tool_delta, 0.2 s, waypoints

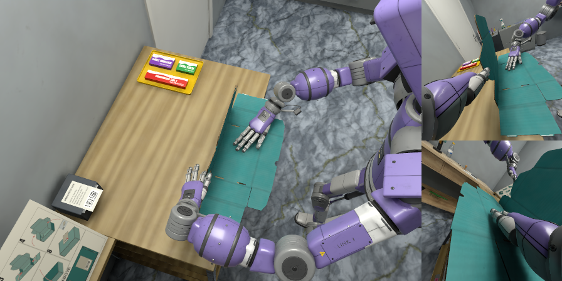R 154 1175 626, -22 95 -21, -66 -31 -69, 29, tips 55 104 75, 26 143 97, 5 154 102, -18 145 98. L -42 1033 342, 20 98 8, 4 8 -100, 18, tips 49 -108 70, 28 -130 110, 4 -153 102, -18 -145 97. Base. Camera 1994, -1 88 47, 100 2 0

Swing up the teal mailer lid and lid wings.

R499491509506501502485t500500500i499497503m495483516r498502496 L471506501491492502503t501502503i500494494m500500500r500500500 B500500500
